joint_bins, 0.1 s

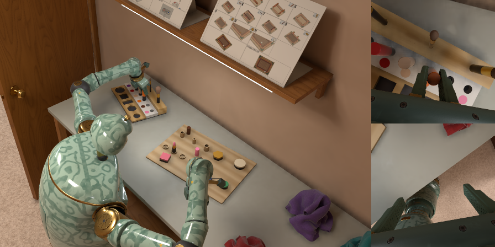R joints 136 54 -91 118 -108 129 -159, 418 -232 199, 0 0 -100, 0 -100 0, 110. L joints 91 95 -68 86 114 -95 -137, 456 655 81, 31 14 -94, 39 -92 -1, 20. Torso joints 205. Base. Camera 25 -1054 1413, 28 70 -66, 94 -33 5

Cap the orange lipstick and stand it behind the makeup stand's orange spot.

128 128 128 128 128 128 128 255 127 129 127 129 127 131 127 0 128 128 128 128
